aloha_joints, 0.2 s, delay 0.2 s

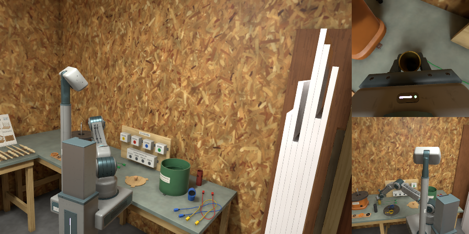R joints -48 58 -10 74 -37 11 56, 660 487 73, 62 27 -74, 40 -92 0, 41. Torso joints 479. Base. Camera -1053 -821 892, 91 34 -22, 37 -93 8
[-0.844, 1.014, -0.171, 1.286, -0.641, 0.192, 0.982, 0.38, 0.479, 0.000, 0.000, 0.000]

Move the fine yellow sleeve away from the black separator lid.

[-0.844, 0.991, -0.165, 1.298, -0.640, 0.203, 0.975, 0.35, 0.480, 0.000, 0.000, 0.000]
